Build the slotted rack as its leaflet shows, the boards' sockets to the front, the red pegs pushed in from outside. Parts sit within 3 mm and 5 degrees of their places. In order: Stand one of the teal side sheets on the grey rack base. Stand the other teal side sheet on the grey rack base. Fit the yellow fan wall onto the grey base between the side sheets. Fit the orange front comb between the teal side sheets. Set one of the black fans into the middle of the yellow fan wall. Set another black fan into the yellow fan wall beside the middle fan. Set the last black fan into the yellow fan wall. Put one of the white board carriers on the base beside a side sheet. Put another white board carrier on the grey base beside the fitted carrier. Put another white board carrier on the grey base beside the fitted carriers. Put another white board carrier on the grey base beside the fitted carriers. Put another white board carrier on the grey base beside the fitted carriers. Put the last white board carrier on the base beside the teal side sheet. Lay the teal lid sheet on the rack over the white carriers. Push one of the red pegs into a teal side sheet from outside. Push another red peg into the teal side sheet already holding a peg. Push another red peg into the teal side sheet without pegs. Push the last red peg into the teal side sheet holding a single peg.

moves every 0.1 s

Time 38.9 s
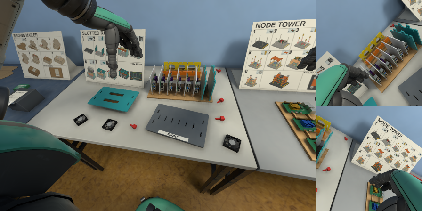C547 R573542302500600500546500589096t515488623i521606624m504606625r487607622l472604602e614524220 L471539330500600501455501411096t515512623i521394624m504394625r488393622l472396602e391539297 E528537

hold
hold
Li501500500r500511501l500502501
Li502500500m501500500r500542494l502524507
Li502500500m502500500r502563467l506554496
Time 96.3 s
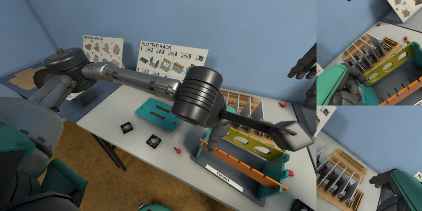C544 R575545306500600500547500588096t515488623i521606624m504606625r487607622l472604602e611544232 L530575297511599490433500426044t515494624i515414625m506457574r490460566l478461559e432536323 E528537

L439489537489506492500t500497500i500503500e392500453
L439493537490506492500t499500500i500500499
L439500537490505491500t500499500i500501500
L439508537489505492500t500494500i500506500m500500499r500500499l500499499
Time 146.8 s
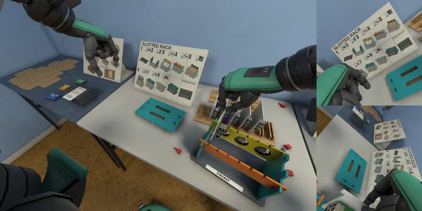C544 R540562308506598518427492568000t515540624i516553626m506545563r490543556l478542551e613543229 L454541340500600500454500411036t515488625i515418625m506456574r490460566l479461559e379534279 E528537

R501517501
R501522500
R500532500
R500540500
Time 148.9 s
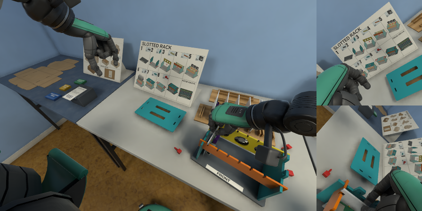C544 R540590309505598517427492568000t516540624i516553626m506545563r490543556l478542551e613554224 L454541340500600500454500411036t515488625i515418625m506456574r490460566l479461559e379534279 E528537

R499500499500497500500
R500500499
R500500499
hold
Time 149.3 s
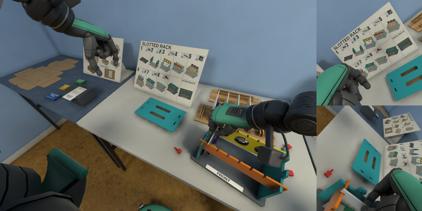C544 R540590308505598517425492566000t516540624i516553626m506545563r490543556l478542551e613554223 L454541340500600500454500411036t515488625i515418625m506456574r490460566l479461559e379534279 E528537

R500500500
hold
hold
hold
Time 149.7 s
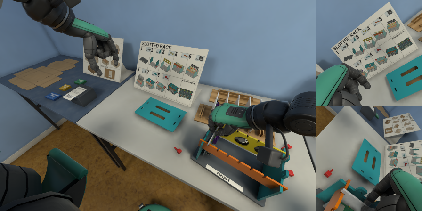C544 R540590308505598517425492566000t516540624i516553626m506545563r490543556l478542551e613554223 L454541340500600500454500411036t515488625i515418625m506456574r490460566l479461559e379534279 E528537

hold
hold
hold
hold
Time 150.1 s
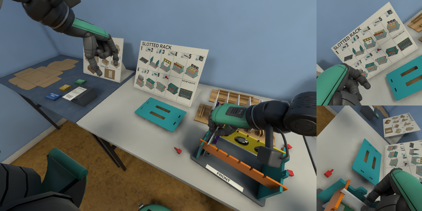C544 R540590308505598517425492566000t516540624i516553626m506545563r490543556l478542551e613554223 L454541340500600500454500411036t515488625i515418625m506456574r490460566l479461559e379534279 E528537

R500500499
R500502499500499500500
hold
R500501500
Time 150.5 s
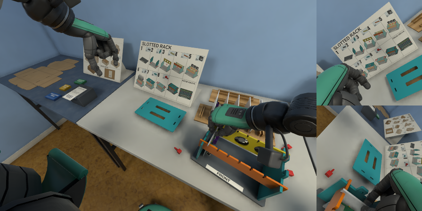C544 R540591308504598517425492565000t516540624i516553626m506545563r490543556l478542551e613554223 L454541340500600500454500411036t515488625i515418625m506456574r490460566l479461559e379534279 E528537

hold
hold
R500501500
R500502500
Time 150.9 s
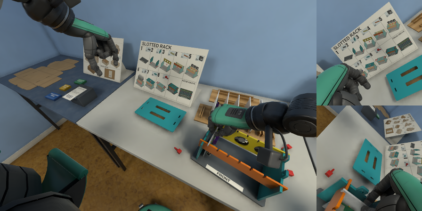C544 R540591308504598517425492565000t516540624i516553626m506545563r490543556l478542551e613554223 L454541340500600500454500411036t515488625i515418625m506456574r490460566l479461559e379534279 E528537

R500503500
hold
Rt501511496
R500500499
hold
Rt501505498i501494498
Rt501500500i500499500
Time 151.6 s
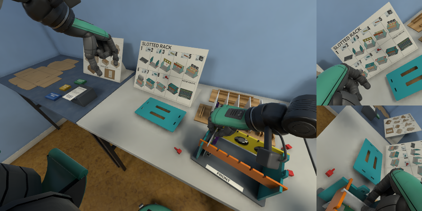C544 R540592308504598517425492565000t515540624i516554626m506545563r490543556l478542551e613554223 L454541340500600500454500411036t515488625i515418625m506456574r490460566l479461559e379534279 E528537

Rt500499500i500501500
Rt500498500i500501500
Rt500498500i500502500
Rt500497500i499503500
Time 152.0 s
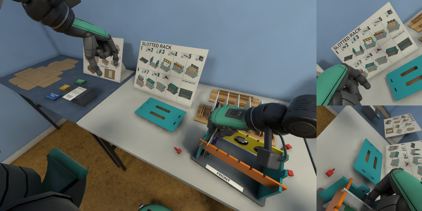C544 R540592308504598517425492565000t515538624i516555626m506545563r490543556l478542551e613554223 L454541340500600500454500411036t515488625i515418625m506456574r490460566l479461559e379534279 E528537

Rt500495500i499507499m500500502r500498504l501498502
Ri499508499m500499507r500499504l500499503
Ri499507499m500500505r500498507l501498505
Rm500500502l500499504
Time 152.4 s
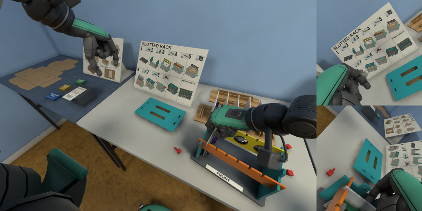C544 R540592308504598517425492565003t515534624i516559624m507544569r490541562l479540555e613554223 L454541340500600500454500411036t515488625i515418625m506456574r490460566l479461559e379534279 E528537

R500500501503500503500i499506501m500500502r500500503
R500501500507500508500i499506502r500500502l500500502
R501500499510500512500m500500502r500500502e506504473
R502500499512500514500i499507502m500500502l500500502
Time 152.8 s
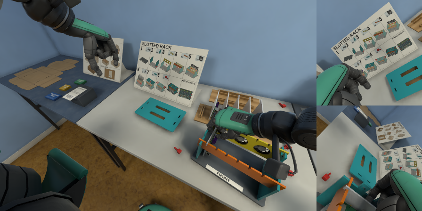C544 R540592308493596527426477564003t515534624i516560624m507544571r490541565l478540558e614556217 L454541340500600500454500411036t515488625i515418625m506456574r490460566l479461559e379534279 E528537

R502499499512500515500i499507502m500500502r500500501
R501499499512500515500m500500502
R501498499512500515500m500500502l501499501
R501498499512500515500
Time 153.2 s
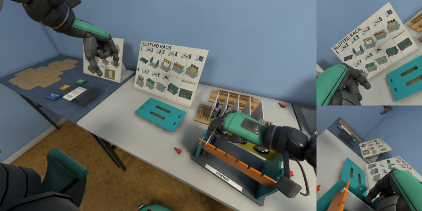C544 R540592308473587542434452557005t515534624i515563626m507544573r490541566l479539560e615558206 L454541340500600500454500411036t515488625i515418625m506456574r490460566l479461559e379534279 E528537

R502495500509501511500i499504501
R502491500505501506500i500498500
R500490499i501495499
hold
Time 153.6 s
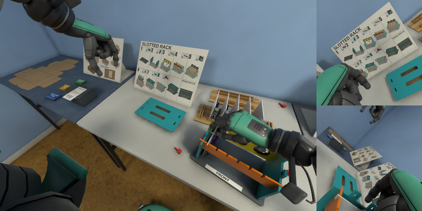C544 R541588308467581548439443554004t515533624i516562626m507544574r490541566l479539560e615558201 L454541340500600500454500411036t515488625i515418625m506456574r490460566l479461559e379534279 E528537

hold
hold
R500490500
R500480500
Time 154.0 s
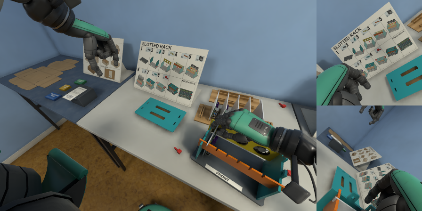C544 R541586308467581548439443554004t515533624i516561625m507544574r490541566l479539560e615558201 L454541340500600500454500411036t515488625i515418625m506456574r490460566l479461559e379534279 E528537

R500477500e503489502
R500482500
R500489500
hold
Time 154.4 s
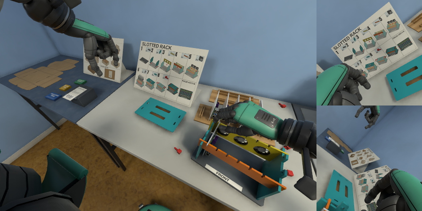C544 R541580308467581548439443555004t515533624i516561625m507544574r490541566l479539560e616555202 L454541340500600500454500411036t515488625i515418625m506456574r490460566l479461559e379534279 E528537

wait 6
Rt500498501i499502501m499500501
R499500500t499489503i500513503m499501510
Rt499474502i501527502m498512533
Rt500463499i504532500m498541547
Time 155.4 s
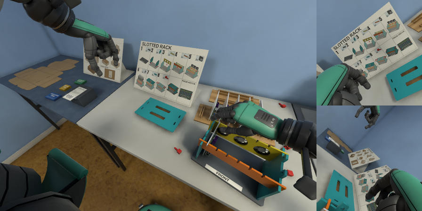C544 R541580308467581548439443555024t514521627i516576628m506545589r490541566l479539560e616555202 L454541340500600500454500411036t515488625i515418625m506456574r490460566l479461559e379534279 E528537

Rt501467496i507530496m500553537
Ri507518496m502547515
Rt500491498m502526502
Rm501511499
